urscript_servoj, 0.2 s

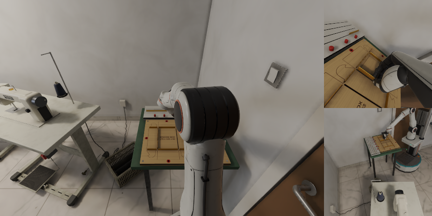R joints 15 14 111 -63 81 92, 491 -250 853, -4 1 -100, -36 -93 0, 0, tips 22 58 175, 33 77 177, 8 76 176, -14 61 79, -31 60 72. Torso joints 390. Base. Head -23 36. Camera 22 122 1473, 75 -32 -59, -39 -92 0
servoj([0.2542, 0.2397, 1.9311, -1.0974, 1.4093, 1.6073])
rq_move(255)
set_thumb([0.022, 0.058, 0.175])
set_index([0.033, 0.077, 0.177])
set_middle([0.008, 0.076, 0.176])
set_ring([-0.014, 0.061, 0.079])
set_little([-0.031, 0.060, 0.072])
set_torso([0.390])
set_base([0.000, 0.000, 0.0000])
set_head([-0.4001, 0.6273])

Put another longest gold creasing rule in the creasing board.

servoj([0.2546, 0.2392, 1.9372, -1.0963, 1.3977, 1.6083])
set_thumb([0.023, 0.071, 0.170])
set_index([0.032, 0.071, 0.175])
set_middle([0.008, 0.069, 0.173])
set_ring([-0.015, 0.060, 0.079])
set_base([0.000, 0.000, 0.0001])
